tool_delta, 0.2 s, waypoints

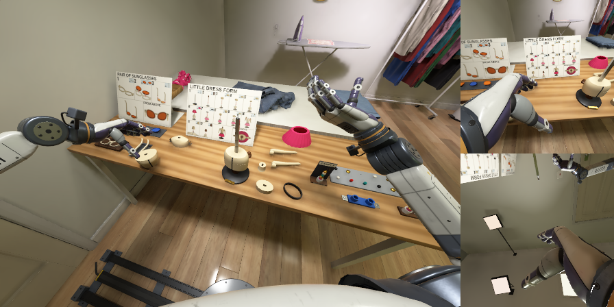R 272 160 409, -2 -63 77, -100 8 4, 96, tips 15 -12 123, 21 106 124, 4 106 125, -13 107 122, -28 104 102. L -309 361 405, 58 81 6, -4 10 -99, 96, tips 15 9 124, 21 -102 125, 4 -102 126, -13 -103 122, -27 -98 105. Base. Head -8 46. Camera 612, 0 72 70, 100 0 0

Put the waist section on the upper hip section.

R519488502510530539500t500500500r500500500l500500500 L500500500500500500499t500500501i500501500m500499500r500500500l499497499 B500500500
